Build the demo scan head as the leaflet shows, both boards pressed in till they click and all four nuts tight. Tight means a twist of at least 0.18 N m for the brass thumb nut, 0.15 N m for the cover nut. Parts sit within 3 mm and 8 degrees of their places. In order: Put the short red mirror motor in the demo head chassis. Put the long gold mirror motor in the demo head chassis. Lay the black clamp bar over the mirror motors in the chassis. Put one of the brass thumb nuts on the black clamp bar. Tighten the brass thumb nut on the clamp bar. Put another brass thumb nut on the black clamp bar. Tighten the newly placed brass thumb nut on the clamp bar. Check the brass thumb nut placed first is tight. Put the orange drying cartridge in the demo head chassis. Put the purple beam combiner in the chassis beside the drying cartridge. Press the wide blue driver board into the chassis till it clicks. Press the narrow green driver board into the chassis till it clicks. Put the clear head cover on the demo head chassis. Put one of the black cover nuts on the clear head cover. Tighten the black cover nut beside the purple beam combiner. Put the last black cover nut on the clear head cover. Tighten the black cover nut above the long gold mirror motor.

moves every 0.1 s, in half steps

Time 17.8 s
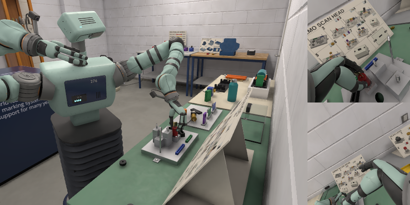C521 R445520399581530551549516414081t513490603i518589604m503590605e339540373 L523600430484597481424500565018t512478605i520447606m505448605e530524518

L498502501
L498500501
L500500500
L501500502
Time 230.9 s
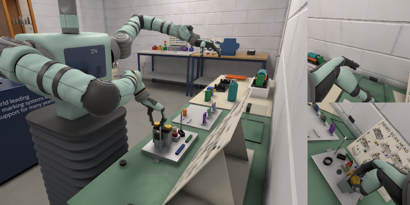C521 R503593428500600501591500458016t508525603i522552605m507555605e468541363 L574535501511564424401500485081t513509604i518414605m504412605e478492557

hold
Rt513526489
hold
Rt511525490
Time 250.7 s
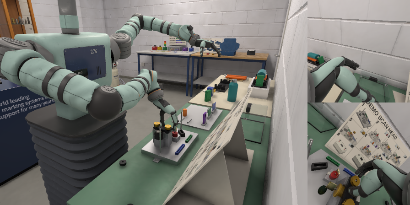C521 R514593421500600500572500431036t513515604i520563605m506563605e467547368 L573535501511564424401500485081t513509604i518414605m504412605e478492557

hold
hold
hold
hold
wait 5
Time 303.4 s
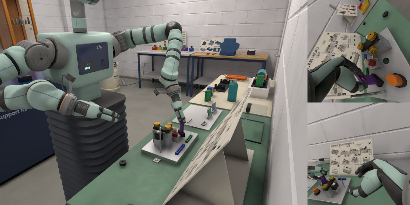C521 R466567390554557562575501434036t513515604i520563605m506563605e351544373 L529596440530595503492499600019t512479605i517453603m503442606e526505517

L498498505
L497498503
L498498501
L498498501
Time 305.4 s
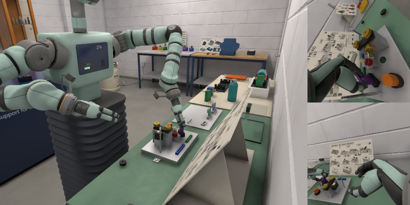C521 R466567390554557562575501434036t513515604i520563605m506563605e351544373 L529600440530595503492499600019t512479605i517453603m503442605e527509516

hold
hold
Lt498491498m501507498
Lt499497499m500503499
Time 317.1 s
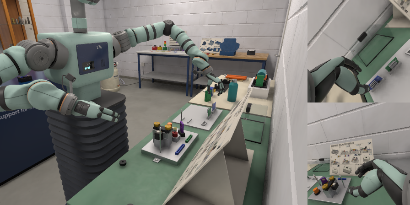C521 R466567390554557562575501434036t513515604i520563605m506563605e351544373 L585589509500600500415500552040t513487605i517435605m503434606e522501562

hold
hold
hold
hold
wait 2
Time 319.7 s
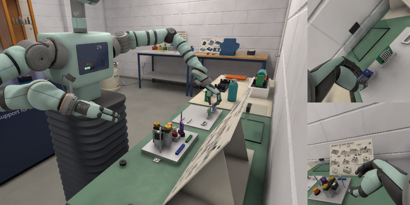C521 R466567390554557562575501434036t513515604i520563605m506563605e351544373 L585605509500600500415500552018t513476604i517446605m504446606e525512560

Lt500496500i500505500m500506500
Lt500496500i500505500m500506500
Lt500496500i500505500m500501499
Lt500496500i501500500
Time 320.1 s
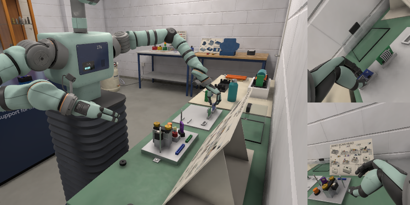C521 R466567390554557562575501434036t513515604i520563605m506563605e351544373 L585605509500600500415500552010t513472605i517450606m504449606e525512560

hold
Lt500497499i500504499m500504499
Lt500494498i499509498m500506499
L498498501t501491497i499511497m500507498
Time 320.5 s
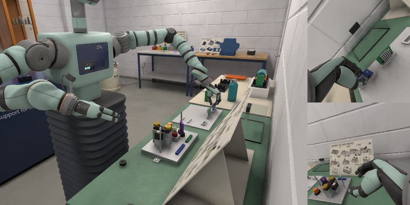C521 R466567390554557562575501434036t513515604i520563605m506563605e351544373 L585605509500600500415500552008t513471604i518450606m504450606e525512560

L498494501
L497478503t501490497i500508497
L496464501
L495460493
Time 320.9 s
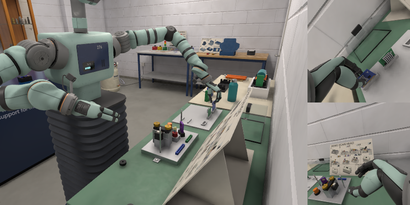C521 R466567390554557562575501434036t513515604i520563605m506563605e351544373 L585600509500600500415501552008t513471605i518451606m504451606e524510560

L496468482t501490496
L496480472502500499500
L496492461
L493494447
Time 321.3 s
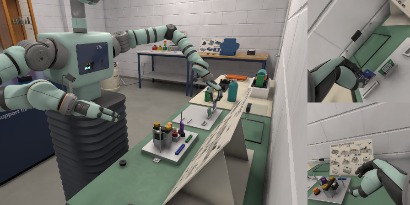C521 R466567390554557562575501434036t513515604i520563605m506563605e351544373 L584597502501600501415500552008t513472604i518452605m504451605e525507558

L489494442502500499500
L488492451
L488494462
L485494459
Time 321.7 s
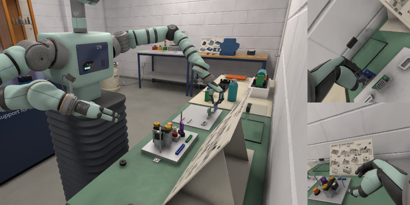C521 R466567390554557562575501434036t513515604i520563605m506563605e351544373 L582597491501600502415500552008t513472604i518452605m504451605e527508551

L481494454502500499500
L480496458
L480496465
L477494462
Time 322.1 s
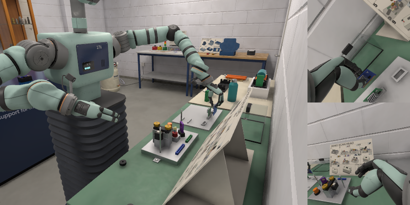C521 R466567390554557562575501434036t513515604i520563605m506563605e351544373 L578596481501600503415499552008t513472604i518452605m504451605e528508546

L474494458501500497500
L475496462
L477496468
L474494465
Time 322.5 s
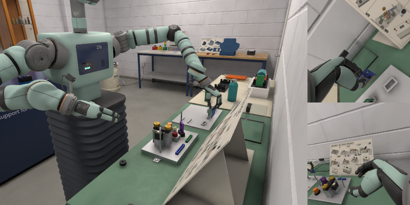C521 R466567390554557562575501434036t513515604i520563605m506563605e351544373 L573596473502600504415500552008t513472604i518452605m504451605e529509540

L470494460502500499500
L474496465
L476498469
L470496466
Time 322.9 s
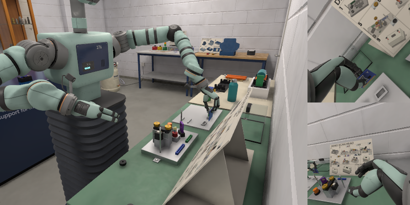C521 R466567390554557562575501434036t513515604i520563605m506563605e351544373 L568596466502600504415500552008t513472604i518452605m504451605e529509534

L467494463502500499500
L470496466
L474496469
L470496466
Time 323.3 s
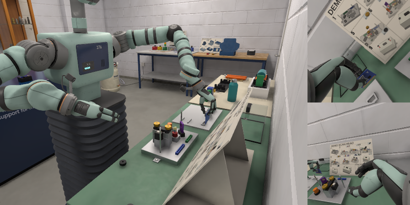C521 R466567390554557562575501434036t513515604i520563605m506563605e351544373 L561595457503600505415499552008t513472604i518452605m504451605e529508528

L467496463502500499500
L469496469
L472494472
L470494466
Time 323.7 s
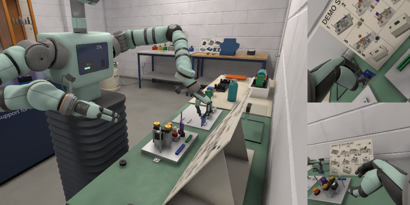C521 R466567390554557562575501434036t513515604i520563605m506563605e351544373 L555595449503600506415499552008t513472604i518452605m504451605e528508521

L467496463501500497500
L471496468
L472496472
L469496469t502489497i499507497m500503499
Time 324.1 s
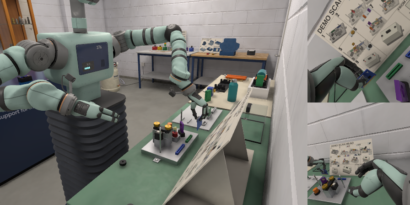C521 R466567390554557562575501434036t513515604i520563605m506563605e351544373 L548595441504600507415500552008t513472604i518452605m504451605e526508513

L468496465502502499500
L470496466
L472494470
L471494468
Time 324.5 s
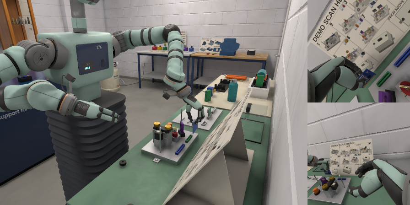C521 R466567390554557562575501434036t513515604i520563605m506563605e351544373 L542594433505600508415499553008t514471604i518451605m504451606e523509505

L468496465500500500500
L470496466502500499500
L472496470
L471496468
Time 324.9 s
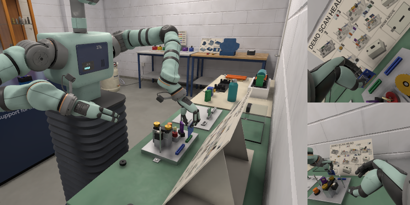C521 R466567390554557562575501434036t513515604i520563605m506563605e351544374 L535594425505599509415499553008t514471604i518451605m504451606e519509498

L468496467499500498500
L469494469
L471494468502500499500
L466496461
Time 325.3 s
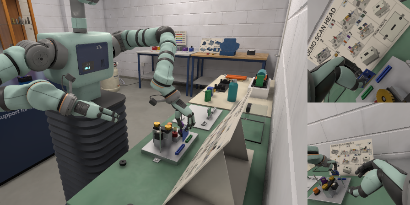C521 R466567390554557562575501434036t513515604i520563605m506563605e351544373 L529594417505599511415499552008t514471604i518451605m504451606e514511490

L462496456
L468496467499500498500
L478502481
L488514492
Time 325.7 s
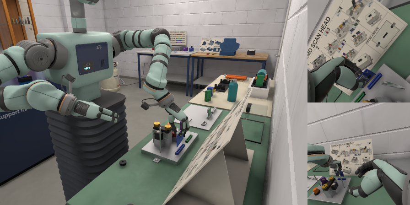C521 R466567390554557562575501434036t513515604i520563605m506563605e351544373 L523594410506599511415499552008t514471604i518451605m504451606e509513483

L497520499
Lt500490496
L499500503
hold
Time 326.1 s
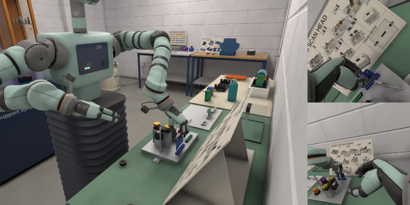C521 R466567390554557562575501434036t513515604i520563605m506563605e351544373 L523597409506599511415500552008t513471604i518451605m504451606e508515482

hold
hold
hold
hold
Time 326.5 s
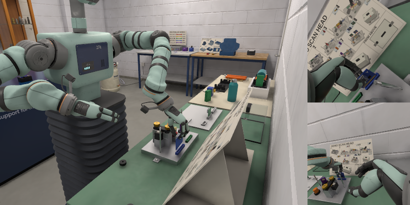C521 R466567390554557562575501434036t513515604i520563605m506563605e351544373 L522597409506599511415500552008t513471604i518451605m504451606e508515482

L502498506
hold
hold
hold
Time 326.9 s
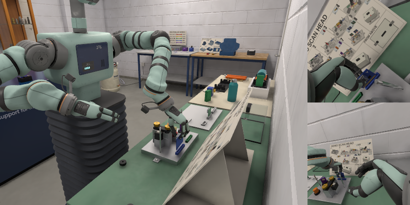C521 R466567390554557562575501434036t513515604i520563605m506563605e351544373 L523597410506599511415500552008t513471604i518451605m504451606e508515482

hold
hold
hold
hold
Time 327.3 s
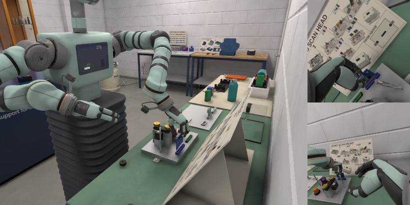C521 R466567390554557562575501434036t513515604i520563605m506563605e351544373 L523597410506599511415500552008t513471604i518451605m504451606e508515482

hold
hold
hold
hold
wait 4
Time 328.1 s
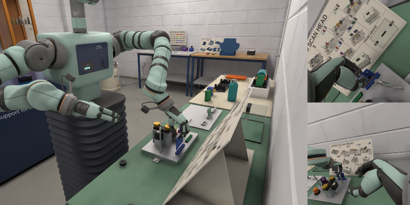C521 R466567390554557562575501434036t513515604i520563605m506563605e351544373 L523597410506599511415500552008t513471604i518451605m504451606e508515482

hold
hold
hold
hold
L501498502502500495500
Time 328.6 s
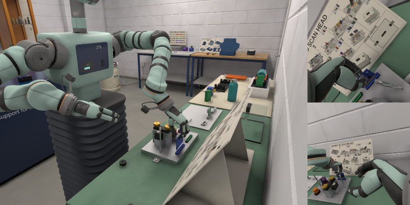C521 R466567390554557562575501434036t513515604i520563605m506563605e351544373 L523597410506599511415500552008t513471604i518451605m504451606e508515482

L503502501505500490500
L500504500
L499502503
L500502504t501490497m500504498
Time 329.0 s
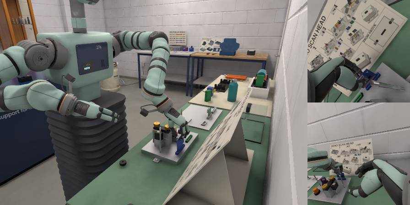C521 R466567390554557562575501434036t513515604i520563605m506563605e351544373 L523598409510599513415502552008t513471604i518451605m504451606e506516480

L500502504
L501502502
hold
L498500501
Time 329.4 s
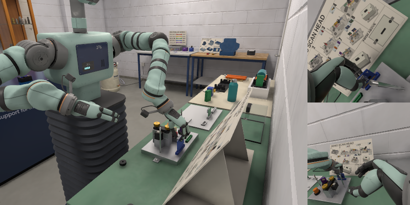C521 R466567390554557562575501434036t513515604i520563605m506563605e351544373 L524599409510599513415502552008t513472604i518452605m503451605e506517480

L498500501
L499500503496500501500
L500500504493500505500
L501500508488500509500
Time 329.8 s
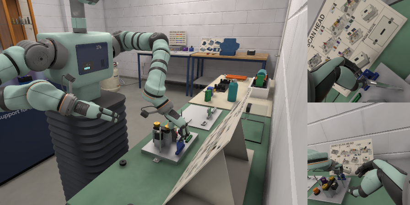C521 R466567390554557562575501434036t513515604i520563605m506563605e351544373 L523600409509599510415502552008t513472604i518452605m503451605e507517481

L504502511485500510500
L504504511488500507500
L503502507
hold
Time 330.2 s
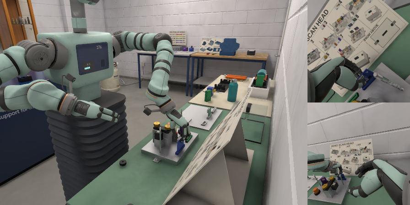C521 R466567390554557562575501434036t513515604i520563605m506563605e351544373 L524601410504600502415502552008t513472604i518452605m503451605e511518485

L499498503
hold
hold
hold
